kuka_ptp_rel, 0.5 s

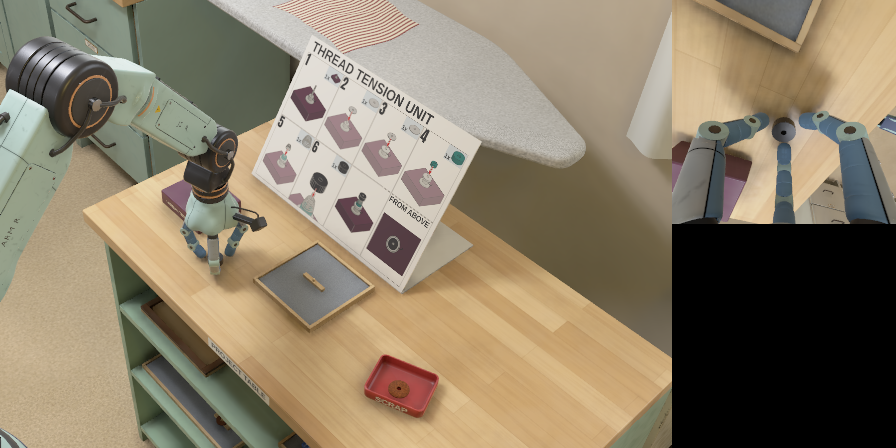R joints -3 31 98 -1 40 -160, 492 28 18, 1 0 -100, -96 28 -1, 39, tips 0 -28 146, 24 14 146, -24 14 146. Torso joints 192. Camera -287 -783 1136, 60 42 -68, 61 -79 5

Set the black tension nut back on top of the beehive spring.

PTP_REL {A1 -0.01, A2 0.17, A3 -0.01, A4 -0.01, A5 -0.16, A6 0.01}
GRIP(31.6)
SET_thumb({thumb_x 0.0, thumb_y 4.7, thumb_z -0.1})
SET_index({index_x -3.0, index_y -3.1, index_z 0.1})
SET_middle({middle_x 3.1, middle_y -2.1, middle_z 0.1})
